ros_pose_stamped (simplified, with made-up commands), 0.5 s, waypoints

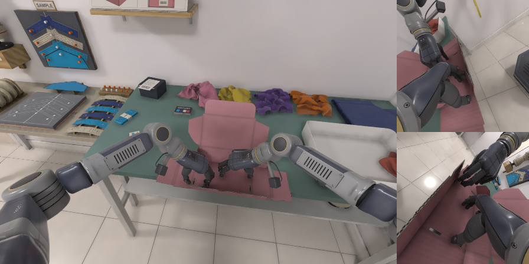R 564 -64 817, 22 2 -98, 1 100 2, 86, tips 14 -4 124, 24 98 125, 6 96 125, -9 40 66, -21 39 60. L 503 72 830, -2 -2 -100, -7 100 -2, 43, tips 15 -17 125, 24 -76 125, 6 -76 125, -10 -40 66, -22 -39 60. Base. Head 8 42. Camera 114 13 1420, 74 10 -67, 14 -99 0
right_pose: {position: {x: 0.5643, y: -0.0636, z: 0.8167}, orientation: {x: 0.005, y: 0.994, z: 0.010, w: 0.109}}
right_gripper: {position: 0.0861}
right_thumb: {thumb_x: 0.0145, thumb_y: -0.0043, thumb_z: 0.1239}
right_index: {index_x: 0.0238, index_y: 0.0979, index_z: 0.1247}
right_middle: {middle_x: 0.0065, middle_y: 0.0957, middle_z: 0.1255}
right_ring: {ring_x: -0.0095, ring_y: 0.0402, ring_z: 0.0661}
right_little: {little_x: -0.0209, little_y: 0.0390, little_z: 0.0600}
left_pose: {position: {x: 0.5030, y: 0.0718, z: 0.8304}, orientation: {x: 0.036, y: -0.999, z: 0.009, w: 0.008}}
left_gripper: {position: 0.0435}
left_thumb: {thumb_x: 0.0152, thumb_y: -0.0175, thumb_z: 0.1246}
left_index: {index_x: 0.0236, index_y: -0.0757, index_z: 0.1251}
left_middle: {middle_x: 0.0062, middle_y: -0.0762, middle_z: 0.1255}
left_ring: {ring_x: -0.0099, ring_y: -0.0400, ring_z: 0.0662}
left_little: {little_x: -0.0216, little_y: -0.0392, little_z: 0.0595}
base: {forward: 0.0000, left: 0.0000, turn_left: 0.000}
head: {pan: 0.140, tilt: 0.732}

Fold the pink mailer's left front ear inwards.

right_pose: {position: {x: 0.5640, y: -0.0669, z: 0.8034}, orientation: {x: 0.004, y: 0.994, z: 0.006, w: 0.106}}
right_gripper: {position: 0.0704}
right_thumb: {thumb_x: 0.0214, thumb_y: 0.0041, thumb_z: 0.1259}
right_index: {index_x: 0.0229, index_y: 0.0843, index_z: 0.1271}
right_middle: {middle_x: 0.0064, middle_y: 0.0956, middle_z: 0.1255}
right_ring: {ring_x: -0.0095, ring_y: 0.0401, ring_z: 0.0660}
right_little: {little_x: -0.0212, little_y: 0.0391, little_z: 0.0594}
left_pose: {position: {x: 0.5183, y: 0.0870, z: 0.8334}, orientation: {x: 0.033, y: -0.997, z: 0.068, w: -0.012}}
left_gripper: {position: 0.0439}
left_thumb: {thumb_x: 0.0152, thumb_y: -0.0174, thumb_z: 0.1246}
left_index: {index_x: 0.0242, index_y: -0.0771, index_z: 0.1253}
left_middle: {middle_x: 0.0062, middle_y: -0.0767, middle_z: 0.1256}
left_ring: {ring_x: -0.0098, ring_y: -0.0401, ring_z: 0.0668}
left_little: {little_x: -0.0214, little_y: -0.0393, little_z: 0.0595}
base: {forward: -0.0001, left: 0.0000, turn_left: 0.000}
head: {pan: 0.139, tilt: 0.731}
